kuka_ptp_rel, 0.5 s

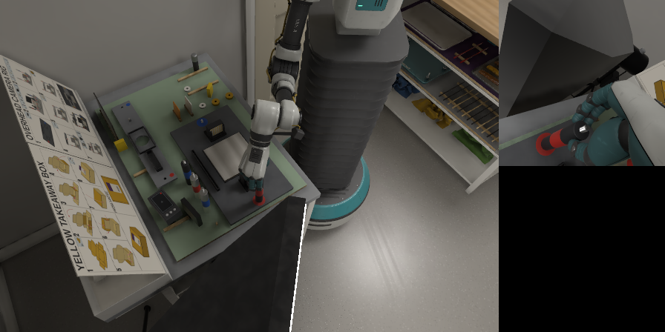R joints 13 10 103 1 -80 16, 503 -308 949, 0 1 -100, 97 -26 0, 18, tips 14 30 124, 23 63 125, 6 62 124, -10 40 58, -21 40 52. Torso joints 448. Base. Camera 1063 -298 1948, -52 -4 -85, -6 100 -1

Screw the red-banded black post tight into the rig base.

PTP_REL {A1 -0.75, A2 2.37, A3 1.08, A4 5.46, A5 0.98, A6 -4.20}
GRIP(23.1)
SET_thumb({thumb_x -3.3, thumb_y -15.7, thumb_z 3.3})
SET_index({index_x 0.5, index_y 9.2, index_z 2.0})
SET_middle({middle_x 0.0, middle_y 7.3, middle_z 1.5})
SET_ring({ring_x 0.2, ring_y -0.4, ring_z -0.4})
SET_little({little_x -0.4, little_y -1.0, little_z 1.2})
